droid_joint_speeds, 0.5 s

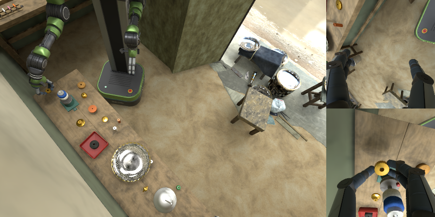R joints 1 12 77 -16 -51 -155, 601 -258 123, 0 0 -100, -93 36 0, 25, tips 0 -20 145, 12 22 146, -12 22 146. L joints 6 -26 120 0 -109 0, 329 246 157, 43 4 -90, -90 -9 -43, 126, tips 0 75 145, 12 -74 147, -12 -74 147. Torso joints 813. Base. Camera 1081 471 1226, -41 2 -91, -14 99 9

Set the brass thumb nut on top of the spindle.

[-0.24, 0.06, 0.29, 0.15, -0.33, -0.24, 0.92, 0.000, 0.000, 0.000, 0.000, 0.000, 0.000, 0.000, 0.000, 0.000, 0.00, 0.00, 0.00, 0.00, 0.00, 0.00, 0.00, 0.000, 0.000, 0.000, 0.000, 0.000, 0.000, 0.000, 0.000, 0.000, 0.000, 0.000, 0.000, 0.000]
